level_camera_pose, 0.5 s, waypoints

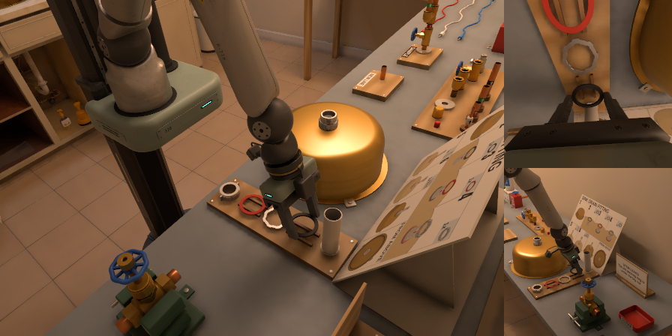R 50 531 425, 23 95 -21, 69 0 73, 59. Camera 584, -7 67 74, 100 10 0
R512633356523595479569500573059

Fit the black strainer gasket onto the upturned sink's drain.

R515607364525595483557500582055
